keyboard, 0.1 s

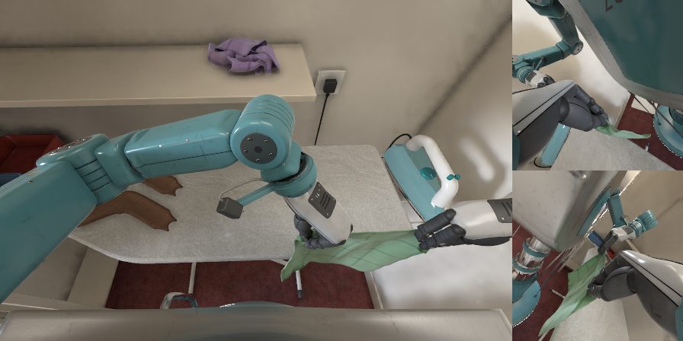R 290 384 126, -25 97 2, -96 -25 9, 0, tips 15 41 125, 21 49 125, 8 48 126. L 94 385 128, 0 100 0, -88 0 48, 0, tips 12 -42 124, 21 -46 124, 4 -50 126. Base. Head 0 54. Camera 1476, 0 81 58, 100 0 0

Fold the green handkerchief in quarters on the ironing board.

R> f2 L> f2 s1
